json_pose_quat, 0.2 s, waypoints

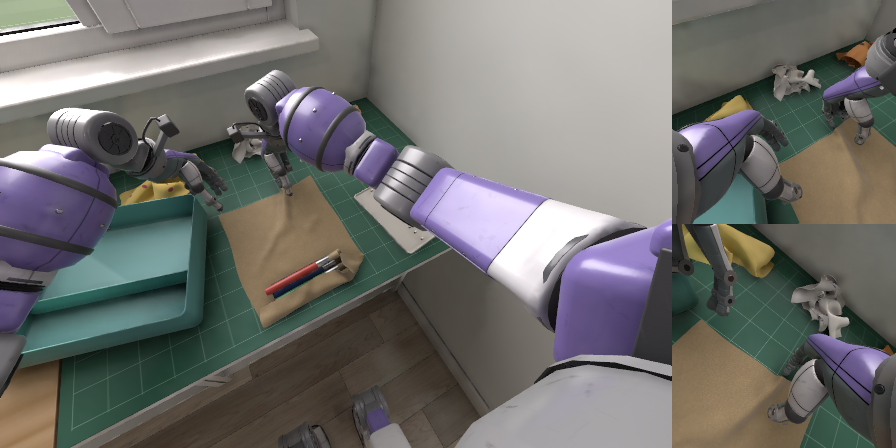R 589 -79 30, -44 -5 -89, 89 11 -45, 32, tips 15 14 124, 15 79 125, 6 43 74, -10 40 66. L 573 63 78, -35 -35 -87, -94 9 34, 60, tips 15 -10 125, 24 -84 125, 6 -84 125, -10 -40 66. Base. Head -23 56. Camera 152 -28 498, 51 -22 -83, -40 -92 0
{"right": {"position": [0.589, -0.079, 0.030], "rotation": [0.154, -0.645, -0.729, 0.171], "gripper": 0.032, "thumb": [0.015, 0.014, 0.124], "index": [0.015, 0.079, 0.125], "middle": [0.006, 0.043, 0.074], "ring": [-0.010, 0.040, 0.066]}, "left": {"position": [0.573, 0.063, 0.078], "rotation": [0.253, 0.676, -0.692, 0.002], "gripper": 0.060, "thumb": [0.015, -0.010, 0.125], "index": [0.024, -0.084, 0.125], "middle": [0.006, -0.084, 0.125], "ring": [-0.010, -0.040, 0.066]}, "base": [0.000, 0.000, 0.000], "head": [-0.409, 0.983]}

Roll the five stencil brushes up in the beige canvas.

{"right": {"position": [0.587, -0.079, 0.029], "rotation": [0.158, -0.644, -0.727, 0.180], "gripper": 0.033, "index": [0.015, 0.080, 0.125], "middle": [0.006, 0.044, 0.075]}, "left": {"position": [0.573, 0.062, 0.078], "middle": [0.006, -0.085, 0.125], "ring": [-0.010, -0.040, 0.067]}}
